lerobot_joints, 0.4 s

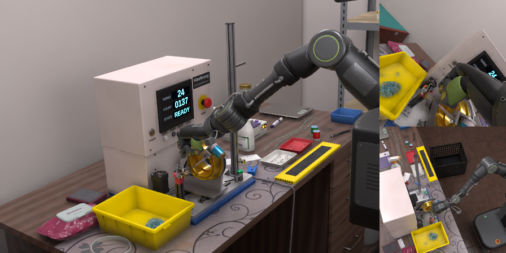R joints 135 8 16 89 -125 -19 113, 663 -99 207, 33 -4 -94, 95 1 33, 0, tips 23 46 76, 21 53 110, 6 50 71, -12 47 64, -27 44 58. Torso joints 748. Camera -223 962 763, 60 -73 -32, -79 -61 -6
{"j1.pos": 134.9, "j2.pos": 8.2, "j3.pos": 15.8, "j4.pos": 89.2, "j5.pos": -124.7, "j6.pos": -18.8, "j7.pos": 113.0, "grip.pos": 0, "thumb_x.pos": 22.7, "thumb_y.pos": 45.9, "thumb_z.pos": 75.7, "index_x.pos": 20.7, "index_y.pos": 52.7, "index_z.pos": 109.8, "middle_x.pos": 5.9, "middle_y.pos": 50.0, "middle_z.pos": 70.9, "ring_x.pos": -12.2, "ring_y.pos": 46.5, "ring_z.pos": 64.0, "little_x.pos": -27.2, "little_y.pos": 43.7, "little_z.pos": 57.6, "t1.pos": 747.7}

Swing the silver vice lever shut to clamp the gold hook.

{"j1.pos": 132.2, "j2.pos": -5.3, "j3.pos": 14.2, "j4.pos": 85.9, "j5.pos": -115.9, "j6.pos": -25.7, "j7.pos": 106.8, "grip.pos": 1, "thumb_x.pos": 23.2, "thumb_y.pos": 47.2, "thumb_z.pos": 76.5, "index_x.pos": 20.6, "index_y.pos": 52.5, "index_z.pos": 110.1, "middle_x.pos": 5.9, "middle_y.pos": 50.0, "middle_z.pos": 70.8, "ring_x.pos": -12.2, "ring_y.pos": 46.5, "ring_z.pos": 63.9, "little_x.pos": -27.2, "little_y.pos": 43.7, "little_z.pos": 57.5, "t1.pos": 747.7}
